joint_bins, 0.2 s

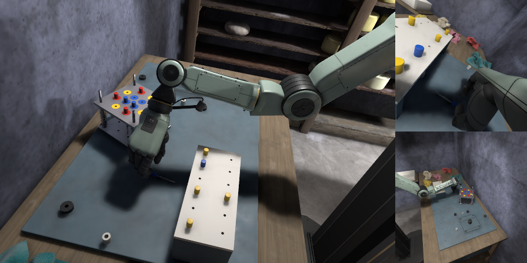R joints -7 34 65 34 -86 -68, 687 200 924, 0 0 -100, 22 97 0, 11, tips 22 35 128, 23 78 130, 8 52 90, -13 49 79. Torso joints 732. Base. Camera 547 664 1493, 5 -75 -66, -98 -17 12

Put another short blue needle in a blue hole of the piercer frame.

128 129 117 129 134 120 25 128 128 128 128 128 128 128 128 128 128 128 128 128 128 128 128
